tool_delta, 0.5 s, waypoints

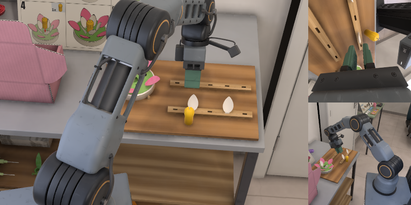R 96 969 868, -4 89 -45, -8 -45 -89, 18. Camera 1069, 0 77 64, 100 0 0

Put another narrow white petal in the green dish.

R506499550500501501500
